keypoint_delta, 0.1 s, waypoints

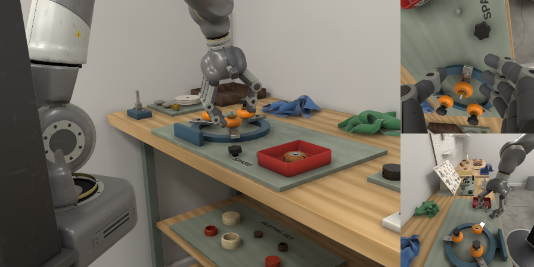R 69 273 1119, 16 96 22, -97 20 -15, 61, tips 0 -48 176, 30 37 178, 0 36 178, -30 35 179. Base. Camera 390, -2 28 96, 100 6 0

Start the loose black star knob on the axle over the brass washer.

R501504492488504496508500496t500507500i500498500m500498500r500498500 B501500500
